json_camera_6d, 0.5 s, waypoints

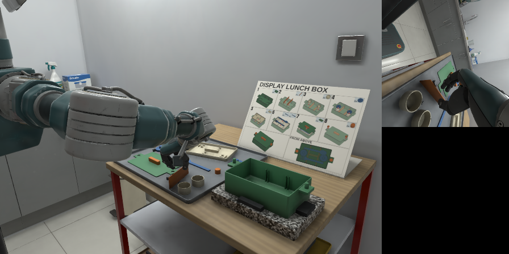R -38 122 856, 22 68 70, -89 -15 43, 24, tips 15 28 124, 23 66 125, 6 66 125, -10 40 66, -22 39 60. Base. Camera 434, -4 -95 -30
{"arm": {"position": [-0.038, 0.122, 0.856], "rotation": [-0.398, 0.719, -0.570, -0.891, -0.155, 0.426], "gripper": 0.024, "thumb": [0.015, 0.028, 0.124], "index": [0.023, 0.066, 0.125], "middle": [0.006, 0.066, 0.125], "ring": [-0.010, 0.040, 0.066], "little": [-0.022, 0.039, 0.060]}, "base": [0.000, 0.000, 0.000]}

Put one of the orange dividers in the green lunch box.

{"arm": {"position": [-0.039, 0.151, 0.872], "rotation": [-0.399, 0.717, -0.572, -0.891, -0.157, 0.425], "gripper": 0.024, "thumb": [0.015, 0.027, 0.124], "index": [0.023, 0.066, 0.125], "middle": [0.006, 0.066, 0.125], "ring": [-0.010, 0.040, 0.066], "little": [-0.021, 0.039, 0.060]}, "base": [0.000, 0.000, 0.000]}
